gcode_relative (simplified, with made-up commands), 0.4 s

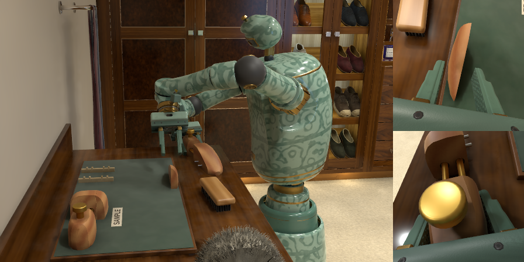R 429 196 17, -20 83 -51, 97 23 -1, 55. L 520 428 94, -1 67 -74, 100 0 -2, 38. Base. Camera 599 1671 499, -12 -96 -27, -99 12 1

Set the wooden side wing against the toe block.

T1 G91 G1 X0.0 Y0.0 Z0.0 A0.0 B0.0 C0.0 S45.4
T2 G91 G1 X-0.1 Y17.3 Z-36.8
